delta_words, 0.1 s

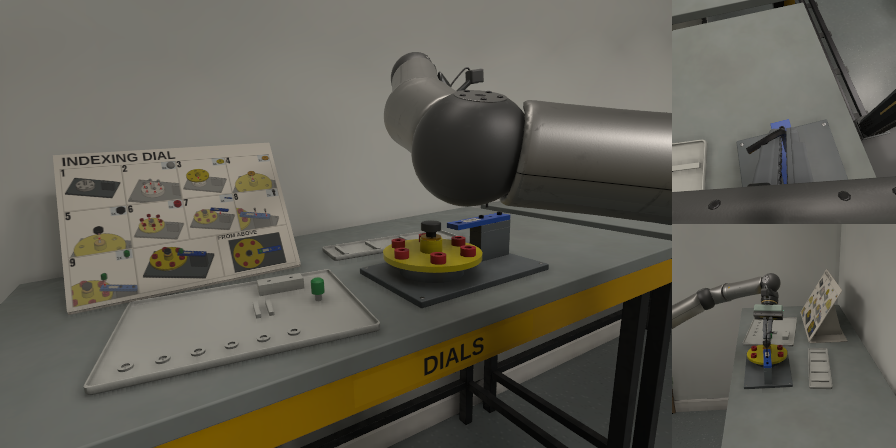R 282 67 722, 64 74 19, 29 -1 -96, 4. Camera 260, -1 22 98, 100 6 0

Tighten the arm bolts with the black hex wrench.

R right 23 up 1 away 11 ccw 3 close 4
